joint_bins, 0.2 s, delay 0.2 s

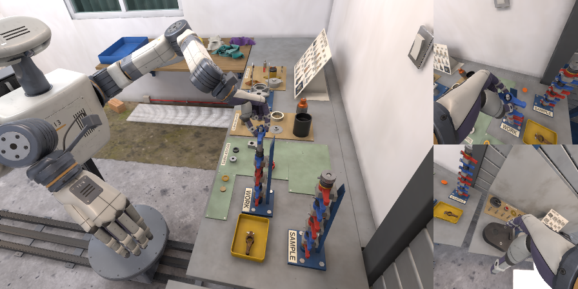R joints 121 47 -96 98 85 -81 51, 589 -211 404, 0 0 -100, 100 0 0, 96, tips 15 -12 123, 21 106 124, 4 106 125, -13 107 122, -28 104 102. L joints 119 36 -111 87 68 -75 121, 707 221 356, 42 -27 -87, -54 -84 0, 13, tips 16 -26 124, 15 -64 126, 7 -45 62, -10 -43 56, -22 -42 51. Torso joints 654. Camera 906 -331 833, -41 62 -67, 87 48 -9

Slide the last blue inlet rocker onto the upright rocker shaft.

128 128 128 129 128 128 128 255 128 128 128 128 128 128 128 128 128 128 128 128 128 128 128 121 129 126 131 120 132 135 0 128 128 128 128 128 128 128 128 128 128 128 128 128 128 128 129
